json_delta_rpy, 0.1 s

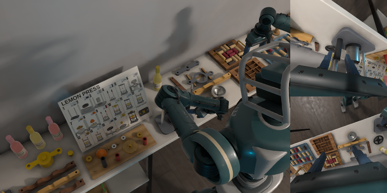R 399 -362 331, 0 0 -100, 9 100 0, 82. L 400 -31 100, 64 19 -74, -28 96 0, 41. Base. Camera -160 587 1321, 50 -30 -81, -53 -85 -1

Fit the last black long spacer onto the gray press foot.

{"left": {"position": {"x": -7.4, "y": 16.7, "z": 3.2}, "rotation": {"roll": 0.0, "pitch": 0.0, "yaw": 2.8}, "grip": 0.49}}
